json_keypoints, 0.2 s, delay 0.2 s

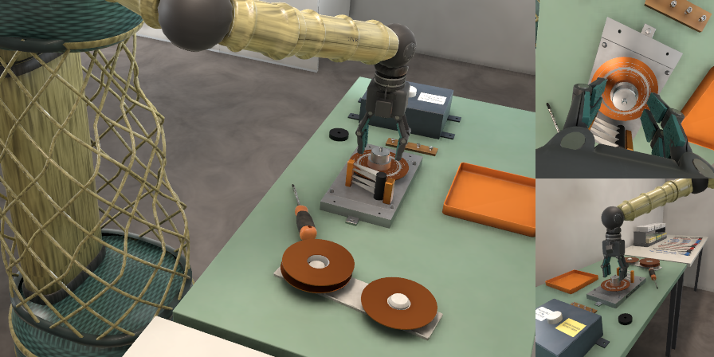R 786 -1 908, 0 1 -100, 100 10 1, 68. Camera 1089 -1362 1701, -32 78 -54, 92 40 3
{"arm": {"points": [785.2, -1.8, 1027.6, 741.8, -5.3, 907.4, 829.7, 3.4, 907.8]}}

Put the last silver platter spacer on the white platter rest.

{"arm": {"points": [784.6, -1.2, 1023.4, 741.4, -4.4, 903.1, 829.2, 4.3, 903.7]}}
